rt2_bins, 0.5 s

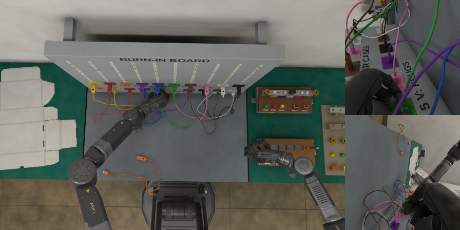R 411 -294 163, 73 34 -59, -43 90 0, 16, tips 17 25 106, 17 69 108, 7 44 74, -10 40 66, -21 39 60. L 649 116 78, 81 -2 -58, 0 100 -4, 4, tips 19 -33 107, 19 -58 109, 6 -45 63, -10 -43 56, -22 -42 51. Base. Camera 383 61 1275, 13 -1 -99, 1 -100 1

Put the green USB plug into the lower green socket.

0 128 128 128 128 128 128 211 128 128 128 128 128 128 128 128 128 128 128 128 128 128 128 128 128 128 144 128 128 255 128 128 128 128 128 128 128 128 128 128 128 128 128 128 128 128 128 128
